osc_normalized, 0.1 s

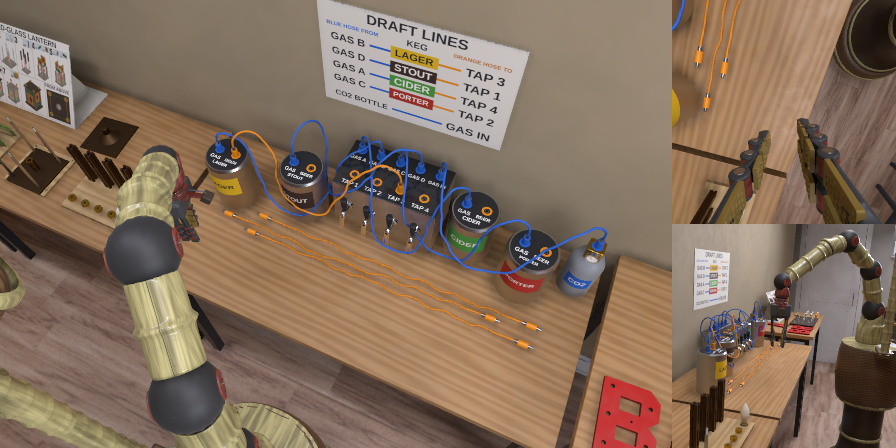R 494 414 1038, 0 4 -100, -95 -30 -1, 32. Base. Camera -8 -294 2242, 46 26 -85, 41 -91 -6

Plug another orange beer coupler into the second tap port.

[0.012, -0.015, -0.173, 0.038, 0.005, -0.110, 0.52, 0.000, 0.000, 0.000]
